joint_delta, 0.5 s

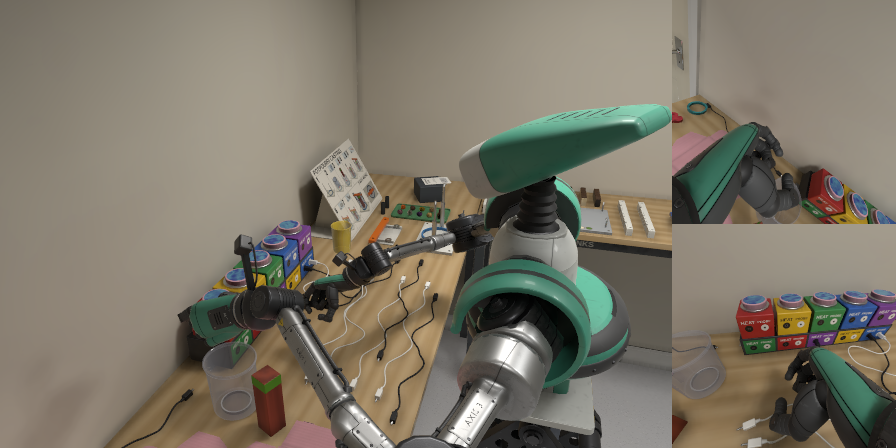R joints 42 45 -58 121 20 -71 105, 490 -65 131, 22 51 -83, 90 -44 -4, 15, tips 17 26 106, 17 68 107, 6 44 74, -10 40 66, -22 40 59. L joints 54 78 -41 121 58 -49 116, 546 241 357, 50 -73 -46, -76 -63 17, 15, tips 18 -26 107, 17 -68 107, 6 -43 74, -10 -40 67, -21 -39 60. Torso joints 345. Base. Camera 30 893 895, 34 -84 -43, -93 -36 -4

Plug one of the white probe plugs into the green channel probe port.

R476500425443501657335501t500500500i500500500m500500500r500501500l500500499 L500500500500500499500501t500500500i500500500m500501500r500500500l500499500 B500500500
